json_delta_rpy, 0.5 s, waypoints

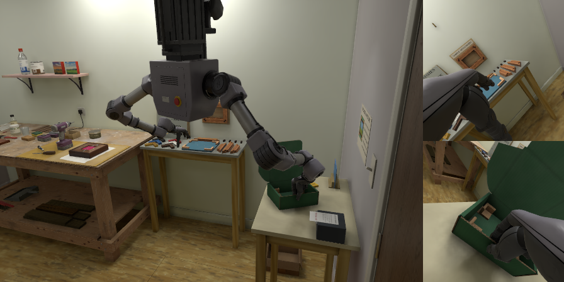R 316 -432 63, -1 0 -100, 54 84 0, 0, tips 15 40 123, 21 52 125, 5 52 125, -12 42 56, -28 39 51. L 319 430 173, 26 4 -97, -95 -17 -26, 96, tips 15 12 123, 26 -105 124, 5 -106 125, -16 -106 122, -40 -102 103. Base. Camera -886 -1048 811, 67 67 -32, 70 -72 -4

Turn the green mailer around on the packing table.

{"right": {"position": {"x": -29.0, "y": 24.1, "z": -0.6}, "rotation": {"roll": -0.3, "pitch": -0.1, "yaw": -33.6}, "thumb": {"thumb_x": 4.1, "thumb_y": 29.5, "thumb_z": -15.2}, "index": {"index_x": -1.0, "index_y": -15.9, "index_z": -7.3}, "middle": {"middle_x": 0.0, "middle_y": -15.5, "middle_z": -9.0}, "ring": {"ring_x": 0.1, "ring_y": 0.0, "ring_z": -0.1}, "little": {"little_x": 0.3, "little_y": -0.3, "little_z": 0.8}}, "left": {"position": {"x": -0.1, "y": -0.1, "z": 0.0}, "index": {"index_x": 0.0, "index_y": 0.1, "index_z": 0.0}, "middle": {"middle_x": 0.0, "middle_y": 0.1, "middle_z": 0.0}}, "base": {"forward": 0.0, "left": -0.3, "turn_left": 0.0}}
